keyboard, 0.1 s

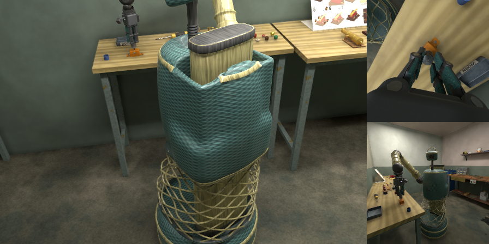R -325 685 1809, -1 100 0, -51 -1 86, 24. Base. Camera 1631, -3 57 82, 100 6 0

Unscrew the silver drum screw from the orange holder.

> q12 x9
